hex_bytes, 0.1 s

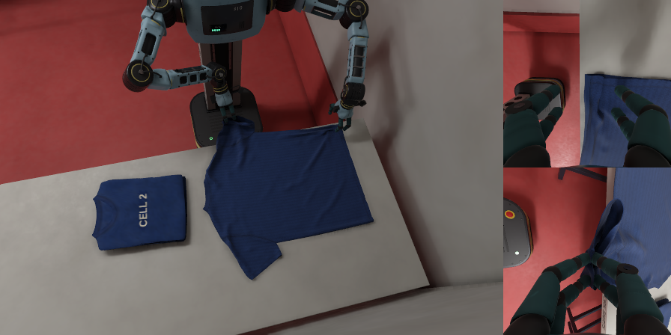R -32 1306 767, 25 88 -40, 21 -45 -87, 0, tips 18 -2 130, 19 10 132, -19 14 130, -19 -1 130. L 449 1309 766, -1 100 0, 24 1 -97, 75, tips 19 46 131, 19 -45 131, -19 -45 131, -19 45 131. Base. Camera 1362, 5 93 38, 100 -5 0

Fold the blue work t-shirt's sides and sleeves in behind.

800800800800800800FFF8008008008008008008008008008008008007FC80180280A810808539800800800800800800800800800800800800800800800
